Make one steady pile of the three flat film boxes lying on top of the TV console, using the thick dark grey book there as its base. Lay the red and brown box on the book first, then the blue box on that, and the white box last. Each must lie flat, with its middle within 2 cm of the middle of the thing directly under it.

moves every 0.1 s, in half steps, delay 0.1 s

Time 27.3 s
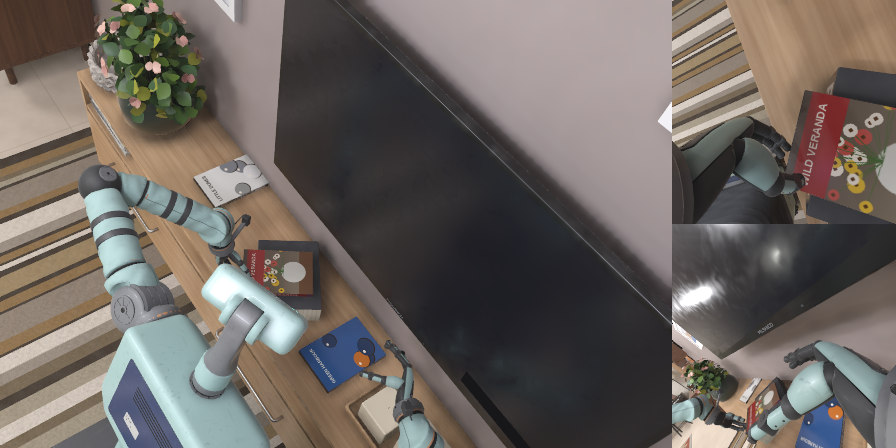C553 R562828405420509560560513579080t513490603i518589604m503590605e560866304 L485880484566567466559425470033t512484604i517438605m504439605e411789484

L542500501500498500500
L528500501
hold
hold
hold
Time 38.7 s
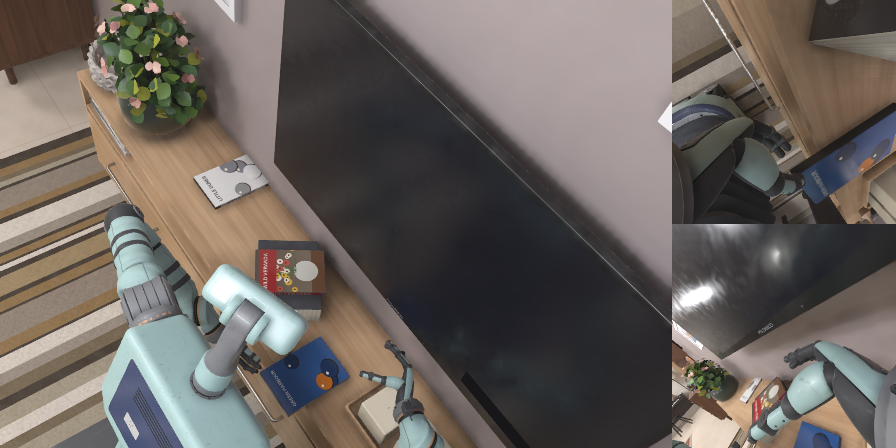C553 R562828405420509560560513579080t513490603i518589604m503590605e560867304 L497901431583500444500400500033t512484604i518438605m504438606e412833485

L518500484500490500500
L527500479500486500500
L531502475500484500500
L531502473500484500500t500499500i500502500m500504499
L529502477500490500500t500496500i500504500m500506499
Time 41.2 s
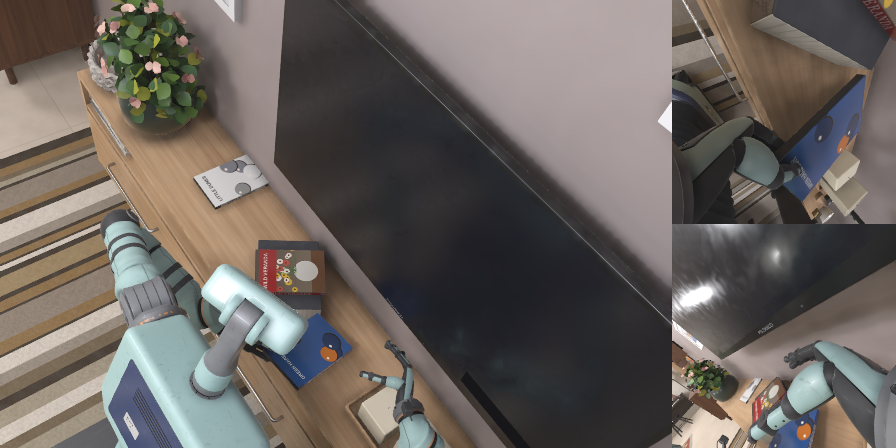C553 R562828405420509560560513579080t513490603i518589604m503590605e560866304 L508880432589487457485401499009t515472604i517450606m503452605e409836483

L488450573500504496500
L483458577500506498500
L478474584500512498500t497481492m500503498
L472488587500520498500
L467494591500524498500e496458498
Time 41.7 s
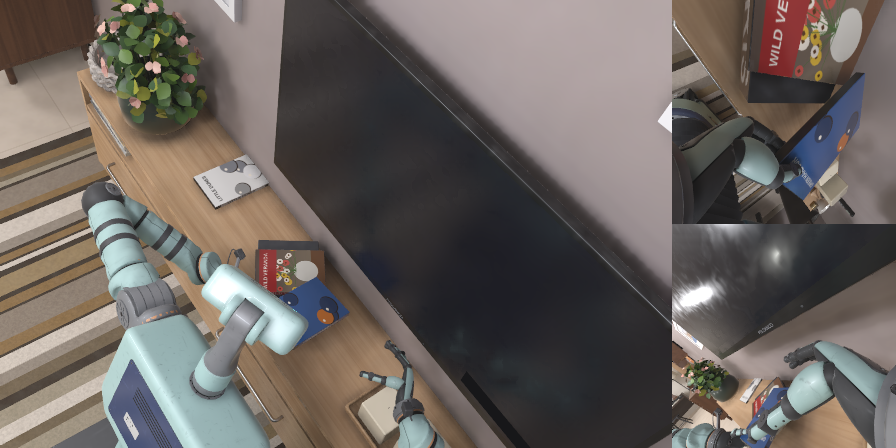C553 R562828405420509560560513579080t513490603i518589604m503590605e560866304 L503869456584487448484401500009t514472604i516450605m503452604e401811483

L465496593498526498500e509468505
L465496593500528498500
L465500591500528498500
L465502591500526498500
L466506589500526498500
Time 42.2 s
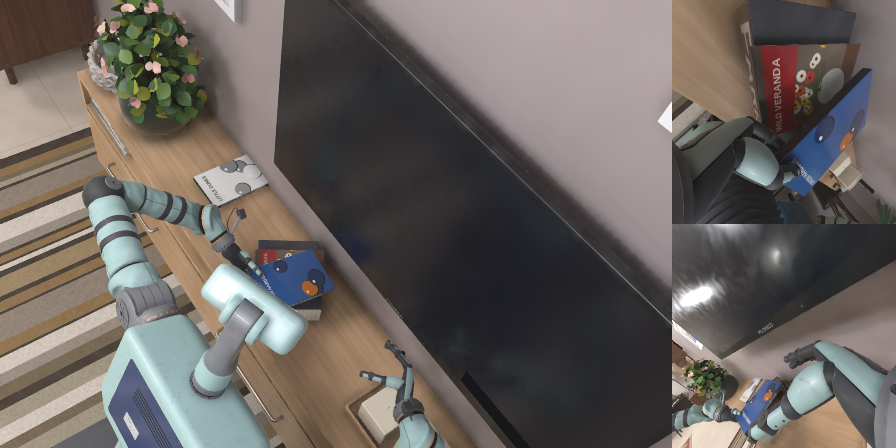C553 R562828405420509560560513579080t513490603i518589604m503590605e560866304 L494869479570486430484401504009t513472604i516450605m503452604e404808484

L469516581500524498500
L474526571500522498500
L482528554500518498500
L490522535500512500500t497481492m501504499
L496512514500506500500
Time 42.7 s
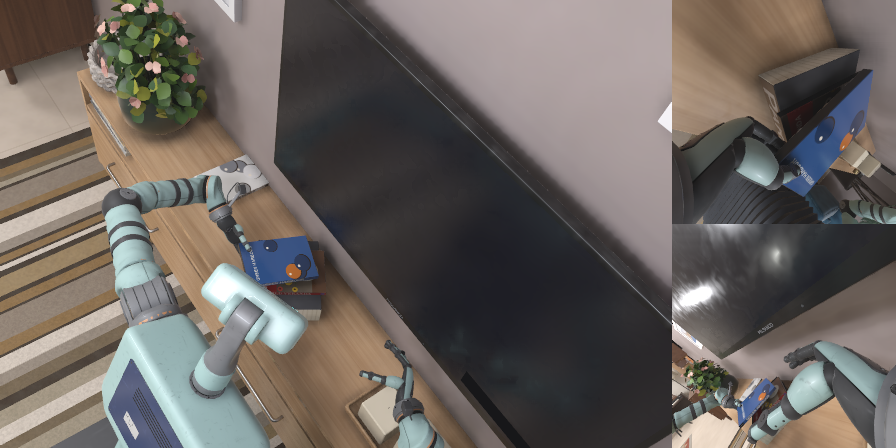C553 R562828405420509560560513579080t513490603i518589604m503590605e560866304 L485874500554486417486401507009t513472604i516450605m503452604e413824488

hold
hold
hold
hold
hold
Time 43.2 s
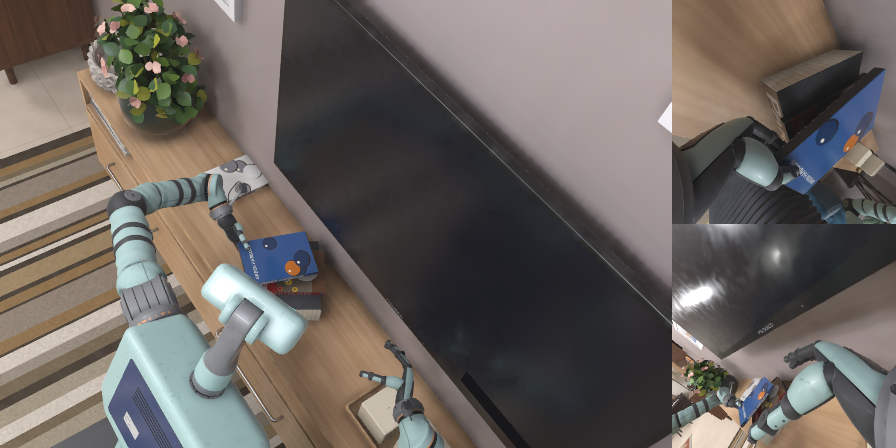C553 R562828405420509560560513579080t513490603i518589604m503590605e560866304 L485875500553486417486401508009t511472604i517450605m504451605e414824488

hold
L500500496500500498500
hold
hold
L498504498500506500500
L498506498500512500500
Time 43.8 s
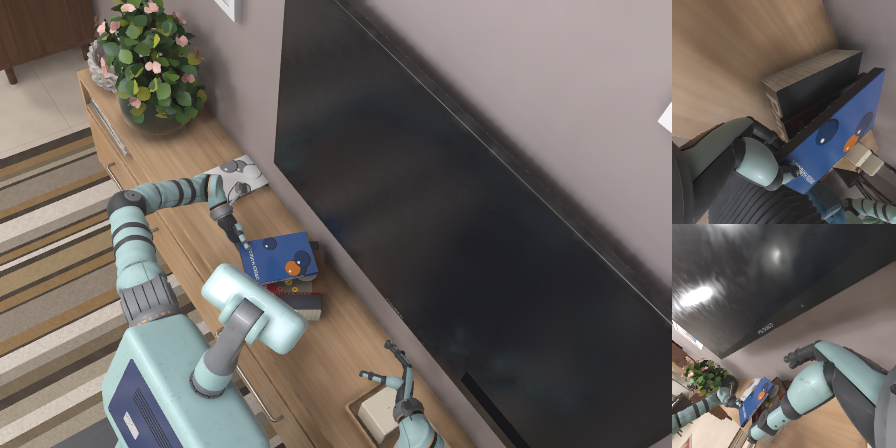C553 R562828405420509560560513579080t513490603i518589604m503590605e560866304 L485875500553486416485401508009t511472604i517451605m504451605e414825488

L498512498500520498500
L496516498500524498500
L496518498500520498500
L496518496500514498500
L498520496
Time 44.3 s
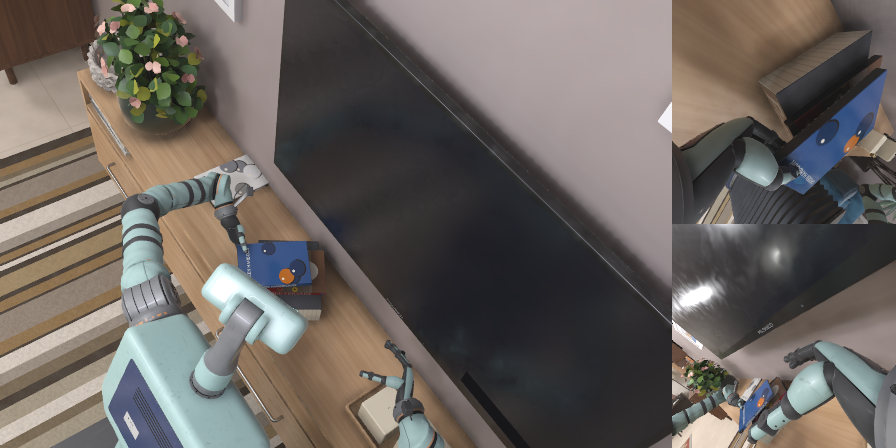C553 R562828405420509560560513579080t513490603i518589604m503590605e560866304 L484879500537485408486402510009t511472604i517451605m504451605e423830490

L500520498502502500500t500486495i500511496m500504499
L500512498t500495499i500504499m500501500
L500502496500500500500t500501500i500499500m500499500
Lt500501500m500499500
Lt500501500i500498500m500498500
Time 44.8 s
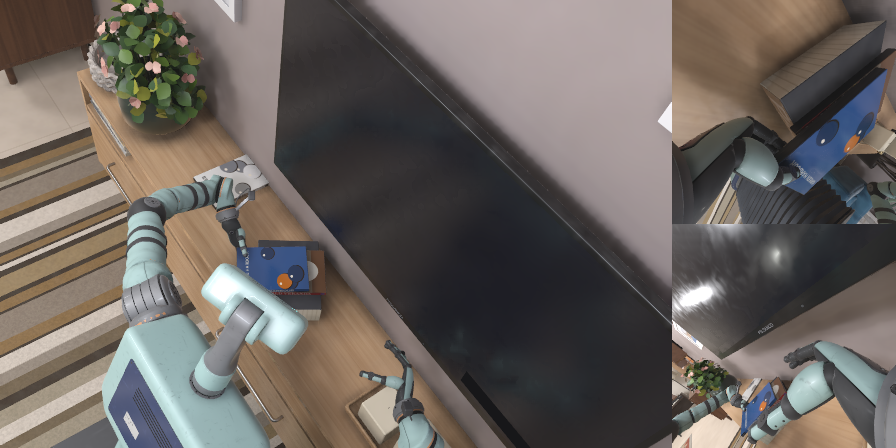C553 R562828405420509560560513579080t513490603i518589604m503590605e560866304 L484882500535486407486401510011t512474604i517450605m504451605e424832489

Lt500502500i500498500m500497500
Lt500505500i500493500m500493500
Lt500509500i500490500m500490500
Lt501507500i501492500
Lt501504500
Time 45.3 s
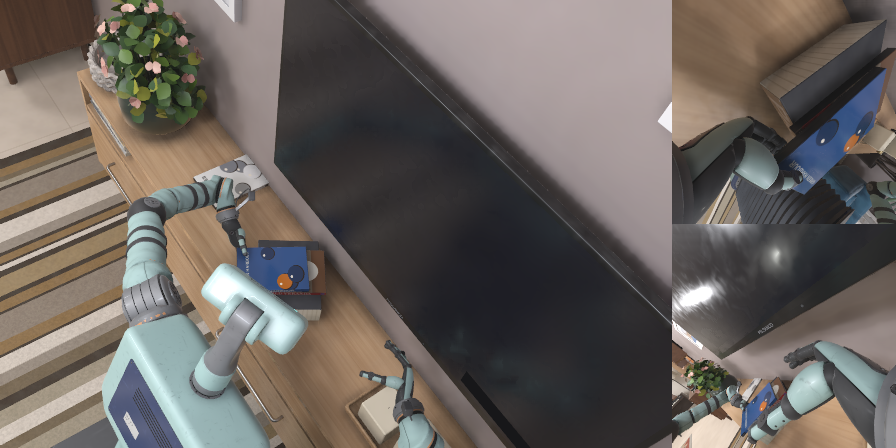C553 R562828405420509560560513579080t513490603i518589604m503590605e560866304 L484882499535485408486401510027t512481604i517441605m504442605e424832489

Lm500498500
hold
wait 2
L486502498
L472500497502500500500
L467498492506498505500
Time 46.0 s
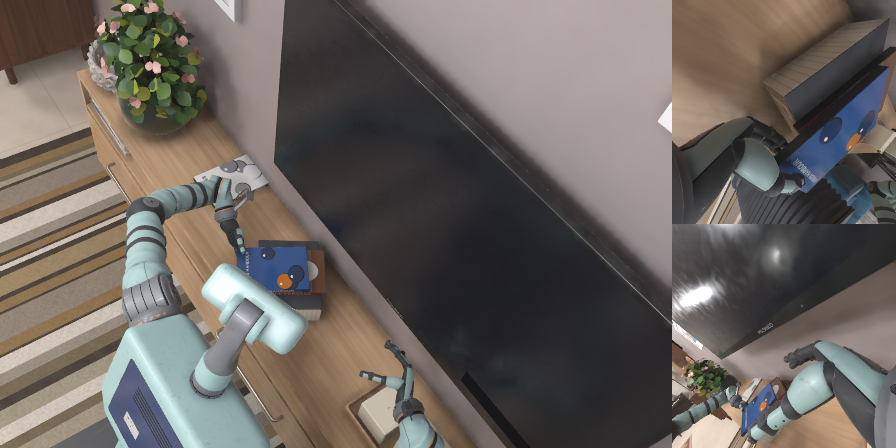C553 R562828405420509560560513579080t513490603i518589604m503590605e560866304 L482882499535485408486401510032t512483604i518439605m504439605e424832489

L469494488511494509500
L483490486519492512500
L498488486526490517500
L506486485528488519500
L506486485528488519500
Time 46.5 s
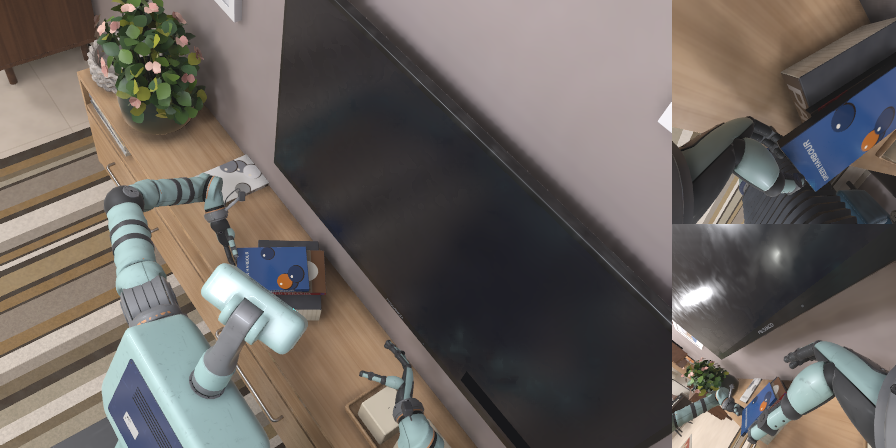C553 R562828405420509560560513579080t513490603i518589604m503590605e560866304 L478880496543509410500400490032t512483604i518439605m504439605e411817488

L504486484528488521500
L504486484528488521500
L506486485528488519500
L508486485528488519500
L508488483528490519500
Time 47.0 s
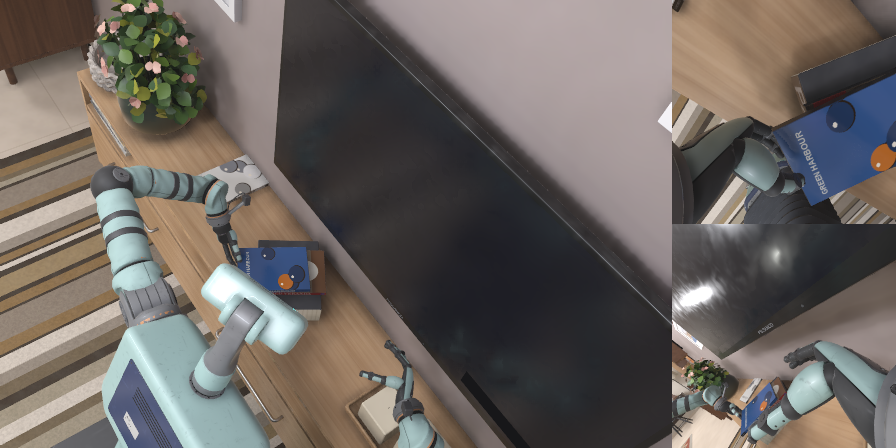C553 R562828405420509560560513579080t513490603i518589604m503590605e560866304 L480878493548541422521409465032t512483604i518438605m504439605e409798486

L512490485528492519500
L521494488528494519500
L531496493526498517500
L538500500519502512500
L540500505511504507500
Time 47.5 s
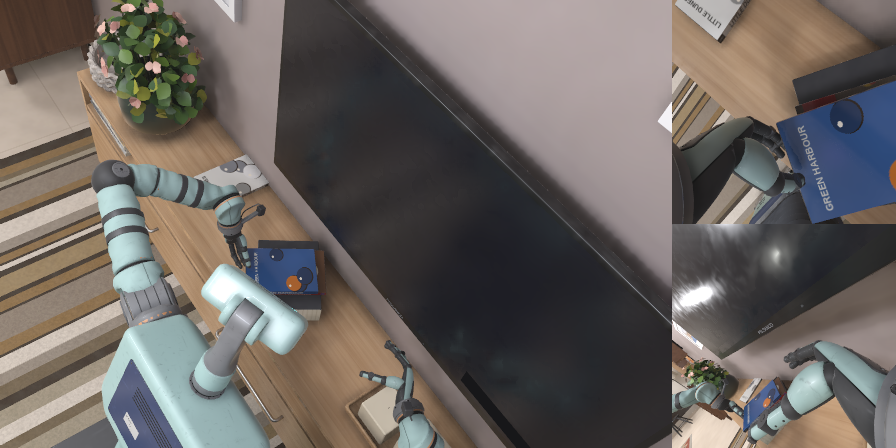C553 R562828405420509560560513579080t513490603i518589604m503590605e560866304 L485877491543564436535423447032t512483604i518438605m504438605e410796486

L524500503
hold
hold
hold
hold
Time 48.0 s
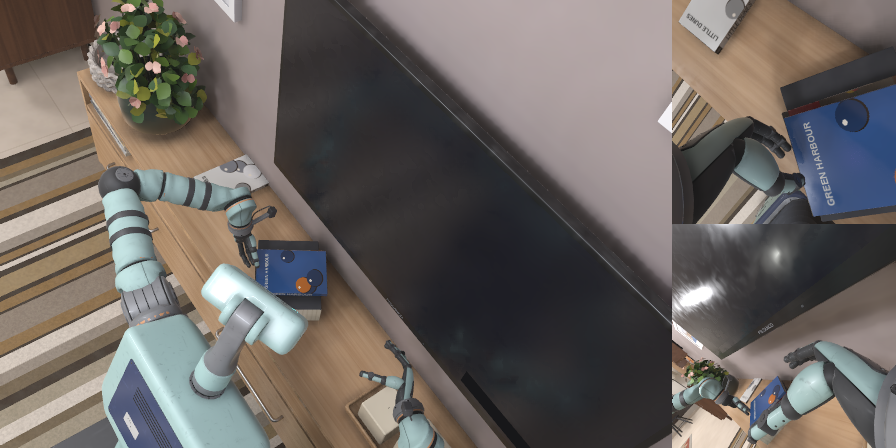C553 R562828405420509560560513579080t513490603i518589604m503590605e560866304 L490877492540567437536426444032t512483604i518438605m504438605e412804488

L500502498
L496494496
L489484491
L479472488
L471464491500496500500
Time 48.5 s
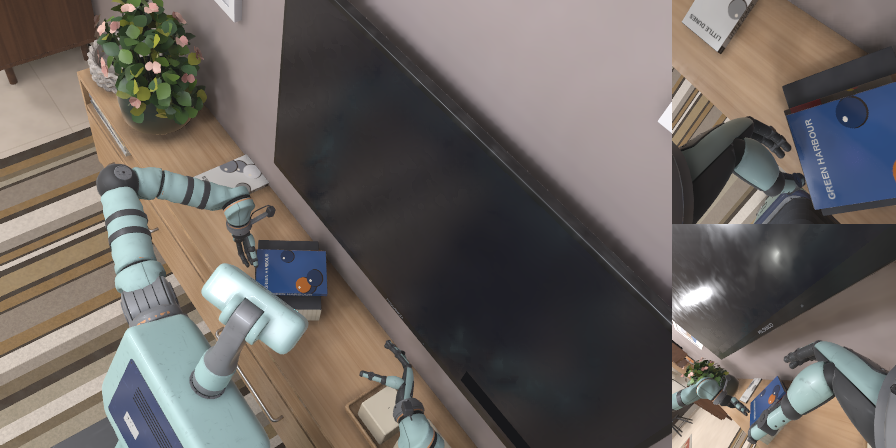C553 R562828405420509560560513579080t513490603i518589604m503590605e560866304 L488874491540567437536425444032t512483604i518438605m504439605e412801488

L469470507500486498500
L475486529498476496500
L476500550498470496500
L477508558498468496500
L479508560500466496500
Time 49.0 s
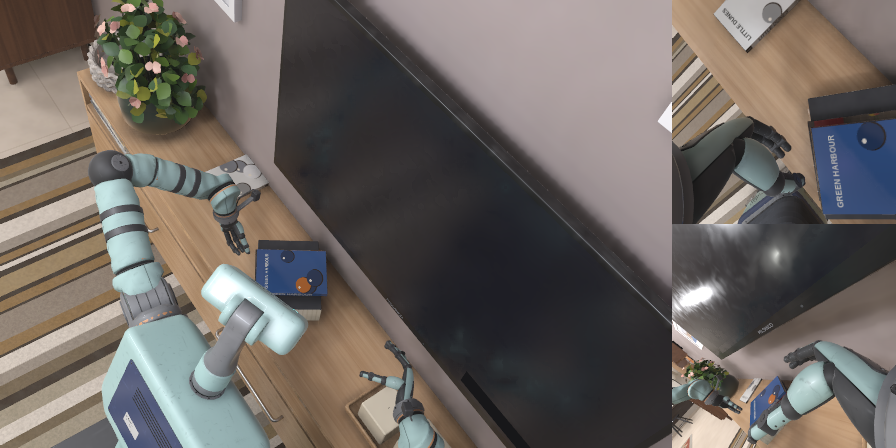C553 R562828405420509560560513579080t513490603i518589604m503590605e560866304 L482870498554565446544424453032t512483604i518439605m504438605e411784483

L479508560500464496500
L479510558500464496500
L479510558500464496500
L479510558500464496500
L479508558500466496500
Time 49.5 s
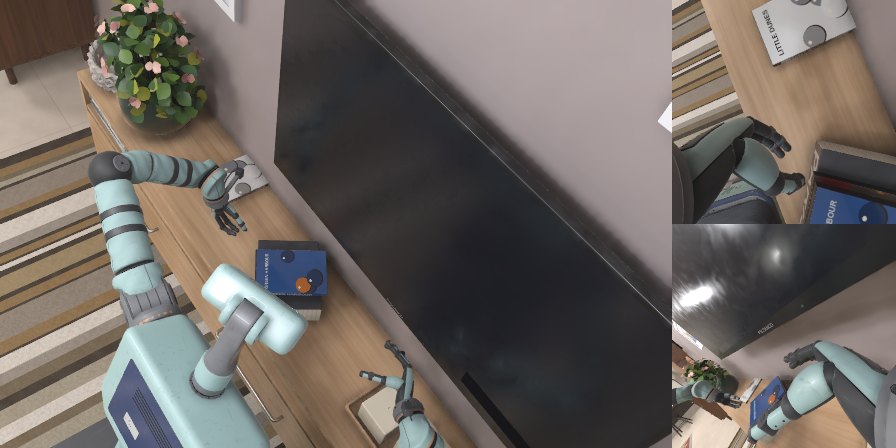C553 R562828405420509560560513579080t513490603i518589604m503590605e560866304 L477872518573562470555421472032t512483604i518439605m504438605e411786483

L481508560500466496500
L481508558500464496500
L481508558500464496500
L481508558500464496500
L481508556500464496500
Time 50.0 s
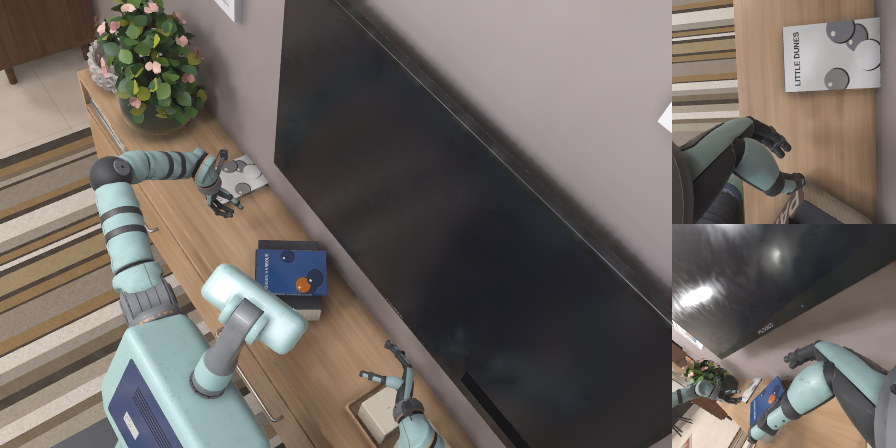C553 R562828405420509560560513579080t513490603i518589604m503590605e560866304 L472874535581559493558419490032t512483604i518439605m504438605e410792485

L481508558500466496500
L483508558500466496500
L483510558500464496500
L483510558500464496500
L483508556500464496500
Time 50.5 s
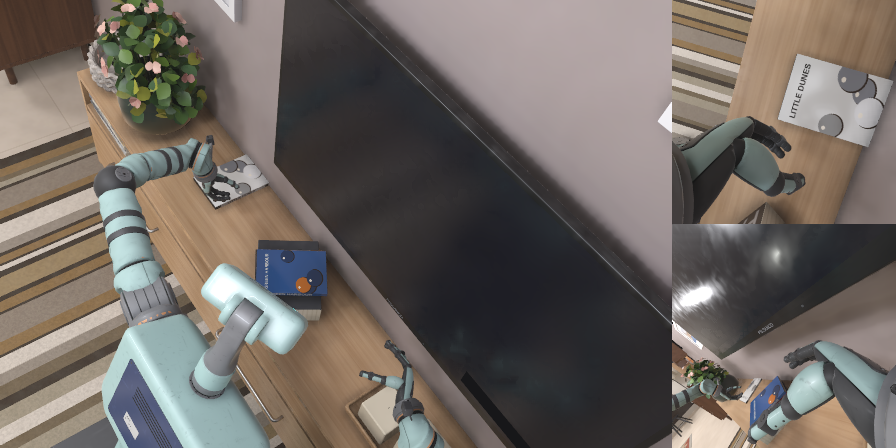C553 R562828405420509560560513579080t513490603i518589604m503590605e560866304 L467877554580555522554417512032t512483604i518439605m504438605e411804488

L483508556500464496500
L483508558500464496500
L485508559500464496500
L487510557502466496500
L492516551502472498500
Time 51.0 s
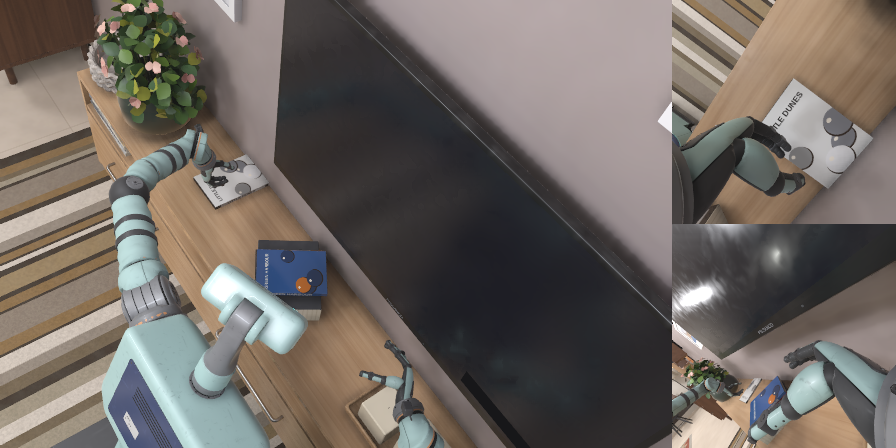C553 R562828405420509560560513579080t513490603i518589604m503590605e560866304 L463879570572553545545415528032t512483604i518439605m504438605e416814490

L499526540500478498500
L509532527500486498500
L510530515
L509520505
hold
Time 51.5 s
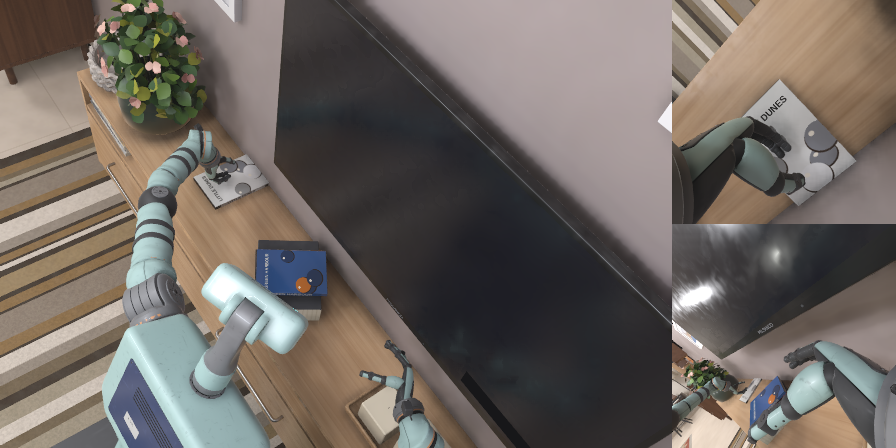C553 R562828405420509560560513579080t513490603i518589604m503590605e560866304 L464886580566552555539414534032t512483604i518439605m504438605e431825493

hold
hold
hold
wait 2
L498498498
hold
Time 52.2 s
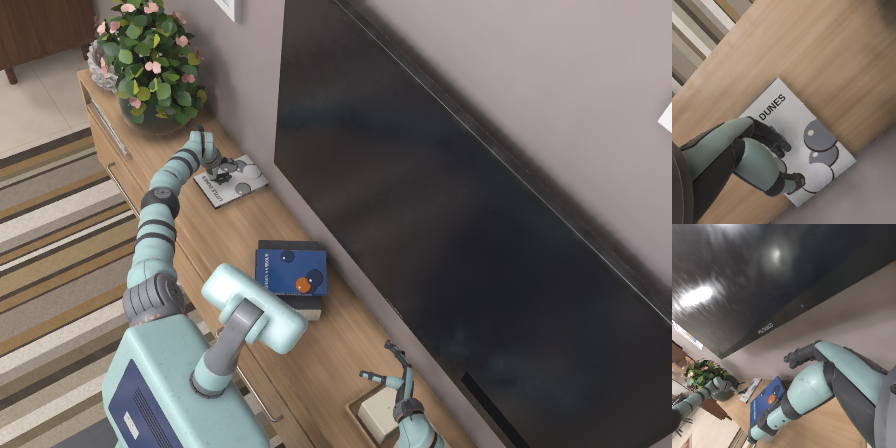C553 R562828405420509560560513579080t513490603i518589604m503590605e560866304 L464886580566552555539414534032t512483604i518439605m504438605e432825493

hold
L498504496
L498512496
L498520496
L500524496
